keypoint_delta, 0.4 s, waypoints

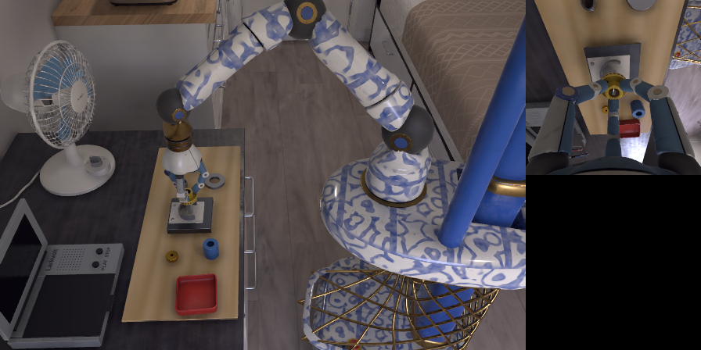R -193 805 797, -1 100 0, 84 1 -55, 22, tips 0 -18 146, 17 10 146, -17 10 146. Base. Camera 911, -1 69 73, 100 1 0

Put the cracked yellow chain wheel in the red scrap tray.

R505459469514500492488500509t500505498i495498498m508495496 B500500500
